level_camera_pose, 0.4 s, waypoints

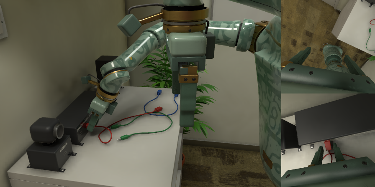R -179 441 747, -44 89 10, 22 0 98, 32. L 63 191 391, 0 100 0, 2 0 100, 110. Base. Camera 1280, -2 41 91, 100 4 0
R455610437456589510522500598032 L516548348500600500502500600110 B500500500

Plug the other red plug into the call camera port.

R464600441457589518538500592032
